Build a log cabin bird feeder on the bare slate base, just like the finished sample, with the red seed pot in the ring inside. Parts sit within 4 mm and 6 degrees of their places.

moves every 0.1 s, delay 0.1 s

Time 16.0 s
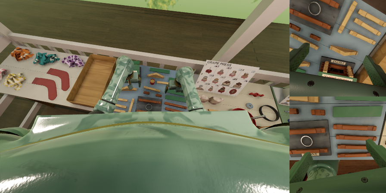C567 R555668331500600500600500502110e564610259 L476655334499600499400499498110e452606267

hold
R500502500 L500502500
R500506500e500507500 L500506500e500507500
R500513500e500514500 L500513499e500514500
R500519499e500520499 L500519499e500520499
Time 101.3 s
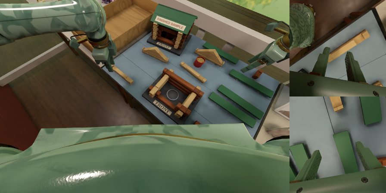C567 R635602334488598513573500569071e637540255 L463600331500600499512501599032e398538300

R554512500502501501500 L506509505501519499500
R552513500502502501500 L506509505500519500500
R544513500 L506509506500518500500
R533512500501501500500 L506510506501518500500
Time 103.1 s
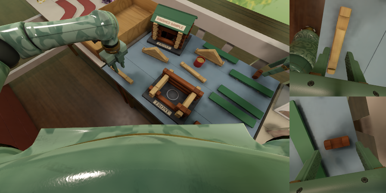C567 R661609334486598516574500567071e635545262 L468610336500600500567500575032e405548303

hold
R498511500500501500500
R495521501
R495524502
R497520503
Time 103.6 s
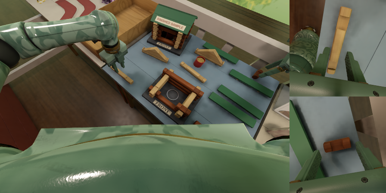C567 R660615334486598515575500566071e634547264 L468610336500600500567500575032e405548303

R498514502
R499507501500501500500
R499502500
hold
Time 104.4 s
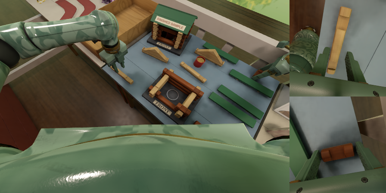C567 R659620335486598515575500566060e633549265 L468609336500600500567500575032e405548303

R500499500500500500490
R500499500500500500490
R500499499500500500490
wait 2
R500500500
hold
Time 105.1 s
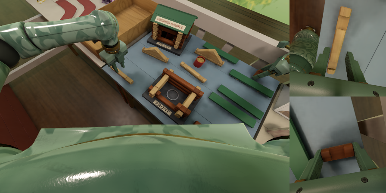C567 R660620335486598515575500566059e633550265 L468609336500600500567500575032e405548303

hold
hold
R492486497500497500500
R483474495500494499500
R470470492499490499500
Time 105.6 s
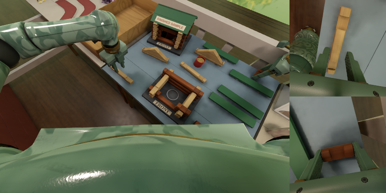C567 R657617335486598515574500568059e635546261 L468610336500600500567500575032e404548302

R457473490499486499500
R449478488499483499500
R447482487499482499500
R446484487499482499500
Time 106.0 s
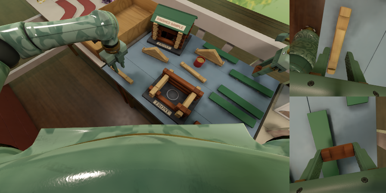C567 R637606330487599511555498583059e638540253 L468610336500600500567500575032e405548303

R445484488499482500500
R445485488498481500500
R446486488498481500500
R446487488499482500500
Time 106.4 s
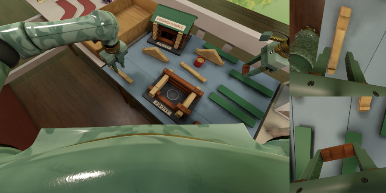C567 R617600326487599507534498594059e638539252 L468610336500600500567500575032e405548303

R445488487499482500500e497501513
R444488487499481500500
R445487488499481500500
R445489487498481500500
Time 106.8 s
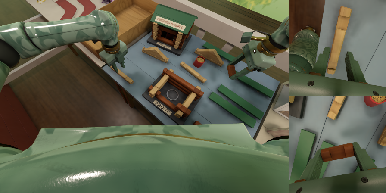C567 R594595321486599502509499600059e637540258 L468609336500600500567500575032e405548303

R444489488498481500500
R444490488499481501500
R445491488499481501500
R446492488499482501500
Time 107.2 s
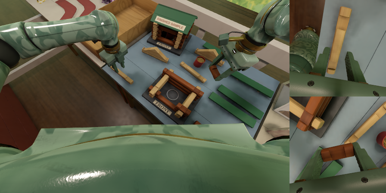C567 R571591316487599497481501598059e631544272 L468610336500600500567500575032e405548303

R445494487499482502500
R446498488499482502500
R445502488499481502500
R445505488499481502500
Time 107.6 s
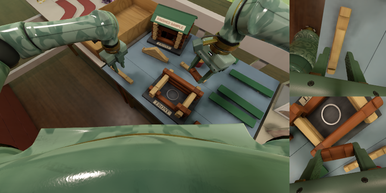C567 R545590311487599491452502588059e618548290 L468609336500600500567500575032e405548303

R446508488499482503500
R446511488499482503500
R448512488500483503500
R456512490500486503500
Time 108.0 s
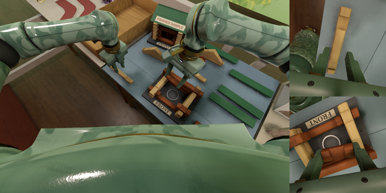C567 R525594307487598486433502574059e599554303 L468609336500600500567500575032e405548303

R466511492500489503500
R482507496500494502500
hold
hold
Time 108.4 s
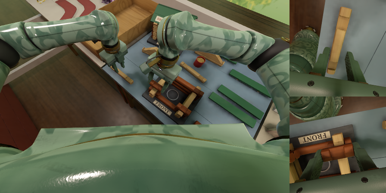C567 R513598304487598485424500564059e591557306 L468609336500600500567500575032e405548303

hold
R500500499
hold
hold
R500500498
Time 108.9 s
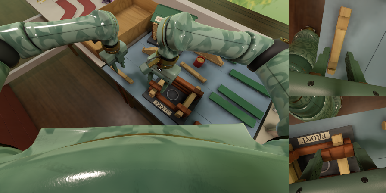C567 R513598304486598485424500565059e591557306 L468610336500600500567500575032e405548303

hold
hold
hold
R500506502 L500511499500500499500
R499512503499501499500 L500523498500499499500
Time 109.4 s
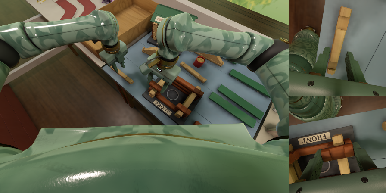C567 R513598304486598485424500565059e591558306 L468610336500600500567500575032e405549302

R499514502 L500526499
R500512500 L500521500
R501510499 L500515499
R501506499 L501508499
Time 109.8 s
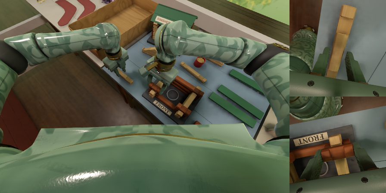C567 R513604305487598484424501565059e590562304 L468621336500600500566500575032e405555301

L500503499
hold
L500500500
L500500500500500500467
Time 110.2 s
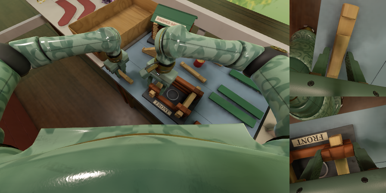C567 R513605305487598484424501565059e591562304 L468622336500600500566500575032e405556301

hold
hold
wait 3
R500500500500500500513
hold
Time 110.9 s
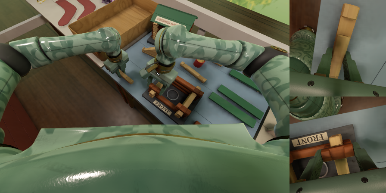C567 R513605305487598484424501565059e591562304 L468622336500600500566500575023e405556301

hold
hold
R501492500 L502492499500502500500
R503479502 L506479497501505500500
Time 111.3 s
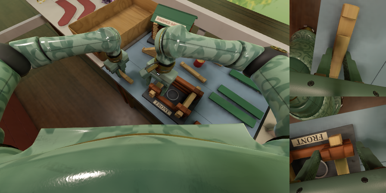C567 R513604305487598484424501565072e591561304 L468621336501600500567500575023e405555301

R512471509501500500500 L512472495501510500500
R524471518502500499500 L518474492500515500500
R535477526502500498492e524482493 L522479491499518500500
R541485531503500497500 L523481491500519501500
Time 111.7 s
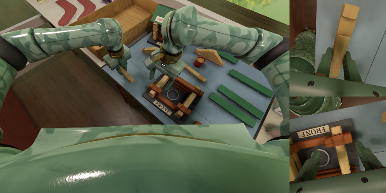C567 R520593310488598486424500565071e598552304 L474611333501600500578499563023e409550304

R543492532503500497500 L523483491500519500500
R543497532503499497500 L523483491500519500500
R543500533503499497500 L523484490500519500500
R543505532503500497500 L523484491500519500500
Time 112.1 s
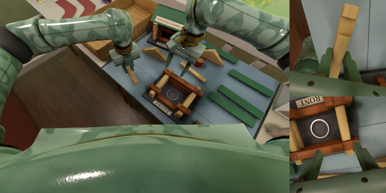C567 R538590324492599490424500565064e608549298 L483604330500600500592500538023e416546308

R543508532503500497500 L523485491500519500500
R543510532504500497500 L523486491500519500500
R543511532504500498500 L523486491500519500500
R542513532504500498500e506512491 L522486491500519500500
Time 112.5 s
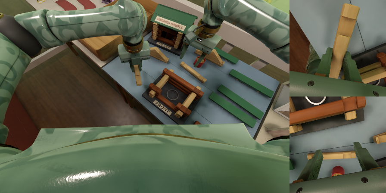C567 R556594338495600494424500565064e613551293 L493598326500600500599500511023e424544310

R541515531504500497500 L522488490500519500500
R541517531504500497500 L523489490500519500500
R537517528503500497500 L523492491500518500500
R529517522503500498500 L522496491500518500500
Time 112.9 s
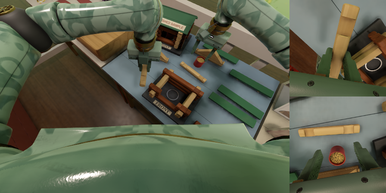C567 R574600351498600498424500565064e614556291 L503593322500600500598500483023e433542312

R519513514 L522500491500519500500
R508506506 L522502491501519499500
R501501502501500499500 L523503491501519499500
R499500500 L523505490500519500500e523513497
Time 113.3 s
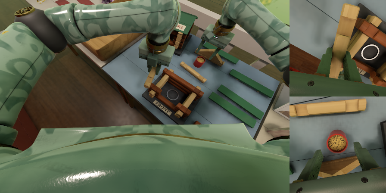C567 R581604356499600500424500565064e613558291 L514593318500600500588500453023e442545312

L521506492500517500500
L517506493501514500500
L511504495501509500500
L505502497500504500500
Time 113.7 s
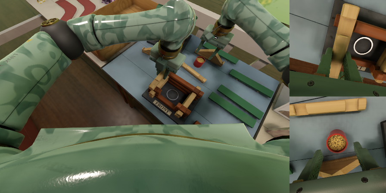C567 R581605356500600500424500565064e613558291 L521596316500600500577501437023e450549311

hold
hold
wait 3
R499498500
hold
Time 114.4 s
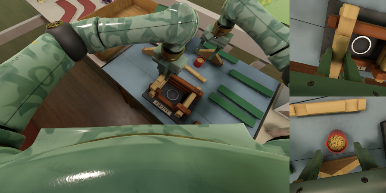C567 R581605356500600500424500565064e613558291 L521596315500600500576500435023e450549311

hold
hold
R501513498 L499505499
R502525497 L499511499500500499500
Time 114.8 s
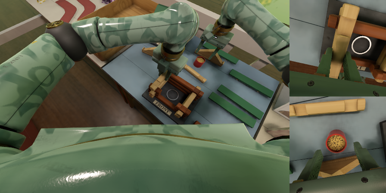C567 R581605356500600500424500565064e613559291 L521596315500600500576500435023e450550311

R501529497 L499514499
R500525499 L500512500
R500518499 L500509500
R500509500 L500506499
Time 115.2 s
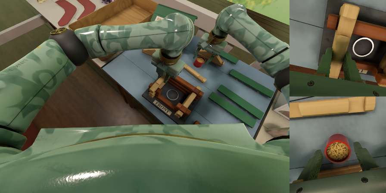C567 R581617355500600500424500565064e612564289 L521602315501600500576500435023e450554310

hold
R500500499
L500500500
R500499500500501500460
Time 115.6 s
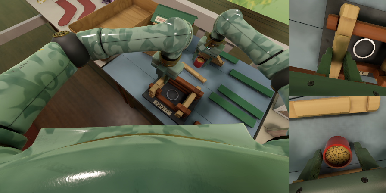C567 R581618355500600500424500565064e611564289 L521603315500600500576500435023e450555309

R500499500500501500460
R500500500500500500460
R500500499500500500490
R500500499500500500490
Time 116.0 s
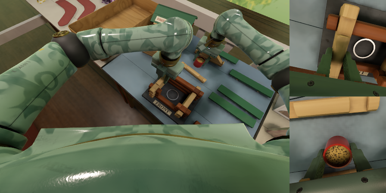C567 R581618355500600500424500565048e611564289 L521603315500600500576500435023e450555310

R500500500500500500490
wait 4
L500500500500500500513
hold
hold
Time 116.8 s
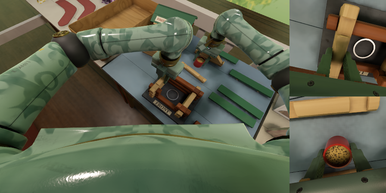C567 R581618355500600500424500565048e611564290 L521603315500600500576500435036e450555310

hold
R497493497 L499492499
R493481492 L498478499501499500500
R487471484 L491470499501494500500
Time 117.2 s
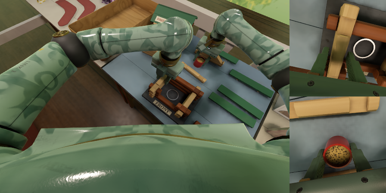C567 R580615354500600500424500565048e612563289 L521599315500600500577500436036e449551310

R479467474 L481471500500488500500
R473468468 L474477500499484500500
R470470465 L471483501499482500500
R469472464499500500500 L470488500499481500500
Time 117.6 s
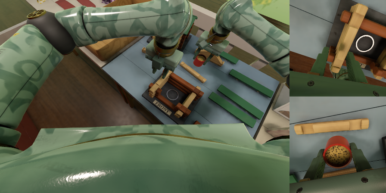C567 R571603344500600501424499565048e617556288 L513590316501600501587500450036e440542312

R469474462 L470490500499481500500
R468476461 L470491501500481501500e472489498
R467478461 L470492500500481501500
R467483461499499500500 L470492500500482500500
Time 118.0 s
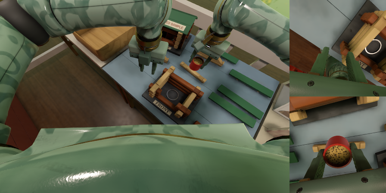C567 R558593329500600501424500565048e617549290 L501585316501600501597500476036e427536312

R466490460 L470493500499482500500
R466500459 L471494501499482501500
R466510460 L471494501499481501500
R472523466e481519511 L471495501500481500500
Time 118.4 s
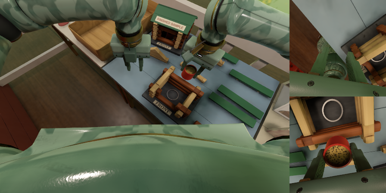C567 R544590312501600501424500565048e612548296 L488583316500600500600500503036e415532308

R480537476 L471496500500482500500
R488542486 L471496501500482501500
R494538492 L472496501500482501500
R497527495 L471497500500481500500
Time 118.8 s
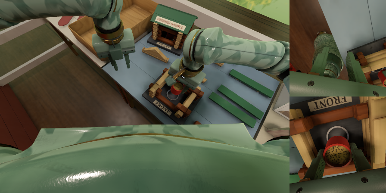C567 R536607303501600500424501565048e607560295 L474581317500600501594499533036e403528303

L470498500499481500500
L471498501499482500500
R500499500 L471499501500482500500
L471500500500482501500
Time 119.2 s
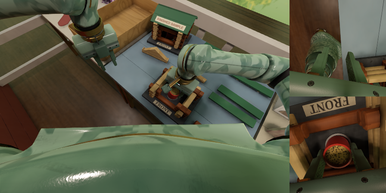C567 R536610303500600500424500565048e607563294 L462580317501600501582499558036e392527296

L471501500500482501500
L474502501500483500500
L478504501500486500500
L485504500500491501500
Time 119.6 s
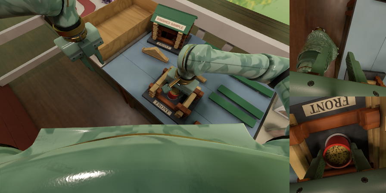C567 R536611303500600500424500565048e607563294 L452581317501600501567499574036e384527289

L494502500500496501500
L499500500
hold
hold
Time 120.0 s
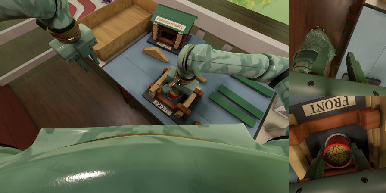C567 R536610303500600500424500565048e607563294 L449582318500600501563500578036e383527288

R500500501501501500500
hold
R501502501
R501503500
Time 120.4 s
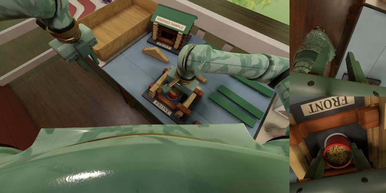C567 R536611303501600501424500565048e607563294 L449582318500600501563500578036e384527288

R500504500
R500505499
R500506499
R500505499
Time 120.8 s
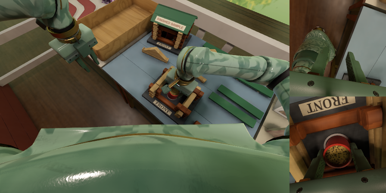C567 R536613303501600501424500565048e607565293 L449582318500600501563500578036e384527288

R500502500
hold
hold
R500500500500500500514
hold
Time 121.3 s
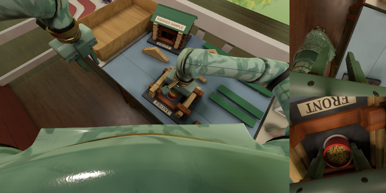C567 R536614303501600501424500565048e607565293 L449582318500600501563500578036e384527288

hold
R500499499
R500492499
R501478500500501500500
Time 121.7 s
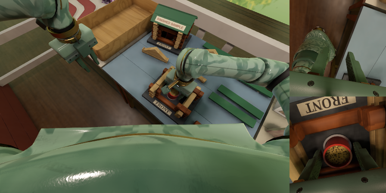C567 R536614303501600501424500565062e607564293 L449582318500600501563500578036e384527288

R503466503500504500500
R507459507500510500500e506469508
R510462510500515500471e508471504
R512472512500517500500
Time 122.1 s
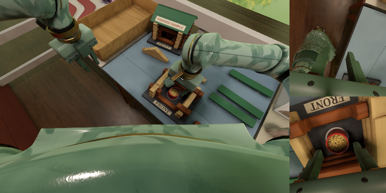C567 R539597306500600502433499575054e610552296 L449582318500600501563500578036e384527288

R512483513499518500500
R512491514500519500500
R512495514500519500500
R513497514500518500500
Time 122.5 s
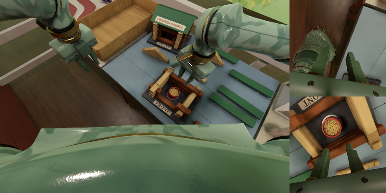C567 R543593311500600501453499588033e614547294 L449582318500600501563500578036e384527288

R513498514500518500500
R513498513500518500500
R513498513500519500500
R512499513500519500500
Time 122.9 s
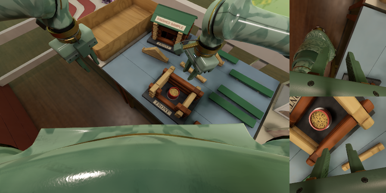C567 R549592317500600501478499598033e617544292 L449582318500600501563500578036e384527288

R512500513500518500500
R512500514500518500500
R513502514501518500500
R513506513501518500500
